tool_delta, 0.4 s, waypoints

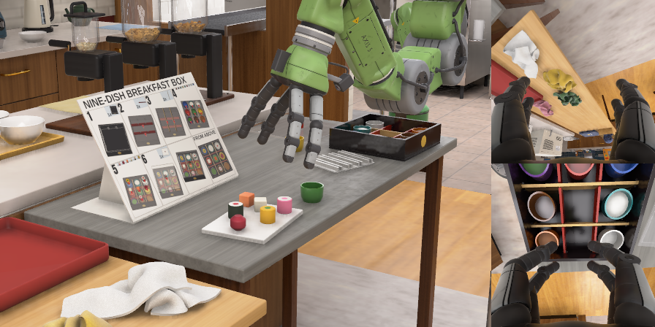R 472 521 2417, 0 100 0, -81 0 59, 46, tips 19 -31 147, 18 31 147, -18 31 147, -18 -31 147. L 44 318 1182, -34 93 -16, 43 0 -90, 126, tips 18 74 147, 18 -74 147, -18 -74 147, -18 74 147. Base. Camera 642, 0 28 96, 100 0 0

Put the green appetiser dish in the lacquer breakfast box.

R642552499501500459509t500495500i500505500m500505500r500496500 L499501502 B500500500
